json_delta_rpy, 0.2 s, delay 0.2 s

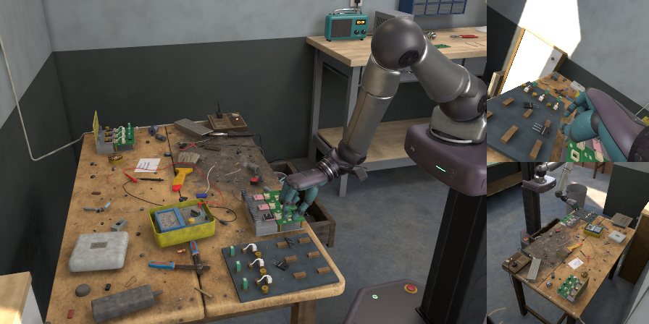R 514 5 85, 42 16 -89, 90 5 43, 4, tips 15 34 124, 16 61 125, 6 44 74, -10 40 66, -21 39 60. Base. Camera 860 867 714, -22 -86 -46, -97 25 -1

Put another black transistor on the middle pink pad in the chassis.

{"arm": {"position": {"x": 0.0, "y": 0.1, "z": -6.7}, "rotation": {"roll": 0.2, "pitch": -0.4, "yaw": 0.3}}}
